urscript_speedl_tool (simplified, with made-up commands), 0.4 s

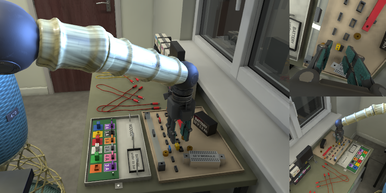R 120 540 639, 0 100 0, 96 0 26, 38. Base. Camera 620, 0 51 86, 100 0 0

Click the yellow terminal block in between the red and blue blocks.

speedl(in_tool([0.001, 0.001, 0.005, 0.00, 0.00, 0.00]), a=5)
rq_move(212)
set_base([0.000, 0.000, 0.000])
